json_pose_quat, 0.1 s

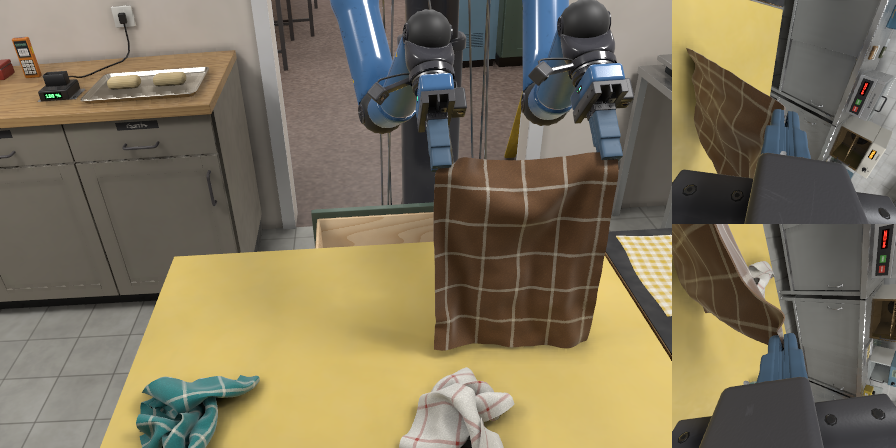R 686 -89 1129, 78 0 -63, 63 -1 78, 3. L 686 159 1126, 77 0 -64, 64 0 77, 2. Base. Camera 1492 -210 1547, -84 -4 -54, -1 100 -7
{"right": {"position": [0.686, -0.089, 1.129], "rotation": [0.302, 0.640, 0.637, 0.305], "gripper": 0.003}, "left": {"position": [0.686, 0.159, 1.126], "rotation": [0.301, 0.640, 0.639, 0.303], "gripper": 0.002}, "base": [0.000, 0.000, 0.000]}

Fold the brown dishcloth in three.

{"right": {"position": [0.675, -0.089, 1.105], "rotation": [0.299, 0.642, 0.640, 0.300], "gripper": 0.005}, "left": {"position": [0.675, 0.159, 1.103], "rotation": [0.298, 0.642, 0.640, 0.300], "gripper": 0.000}}
